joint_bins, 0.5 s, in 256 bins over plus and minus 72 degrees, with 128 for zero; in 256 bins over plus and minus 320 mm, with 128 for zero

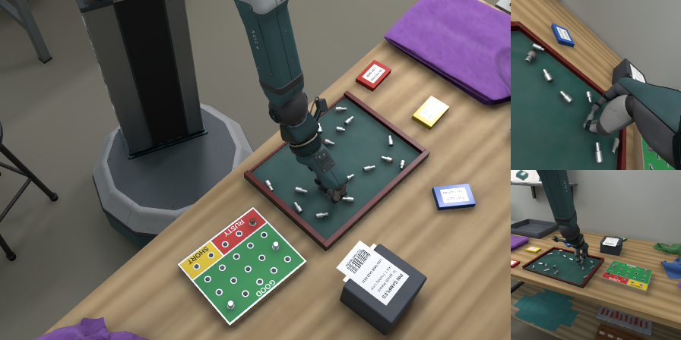R joints -21 78 83 -18 4, 618 231 24, -1 4 -100, 95 30 0, 13, tips 15 27 125, 15 67 126, 6 44 74. Torso joints 840. Camera 1164 -145 1133, -50 19 -84, 38 93 -1

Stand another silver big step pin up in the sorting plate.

130 130 134 112 176 29 128 129 128 128 128 128 128 128 127 128
